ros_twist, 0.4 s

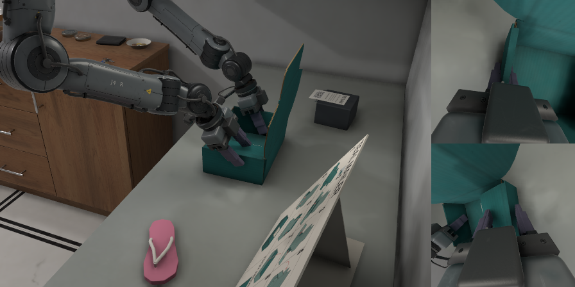R 372 -77 82, 53 27 -80, -17 -90 -41, 52. L 412 157 27, 44 -7 -90, -17 -99 0, 14. Base. Camera 478 -994 670, -16 84 -52, 98 19 0

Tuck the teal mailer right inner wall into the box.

right_twist: {linear: {x: 0.001, y: 0.000, z: -0.034}, angular: {x: -0.39, y: 0.08, z: 0.00}}
right_gripper: {position: 0.045}
left_twist: {linear: {x: 0.000, y: 0.000, z: 0.000}, angular: {x: 0.00, y: 0.00, z: 0.00}}
left_gripper: {position: 0.012}
cmd_vel: {linear: {x: 0.000, y: 0.000}, angular: {z: 0.000}}
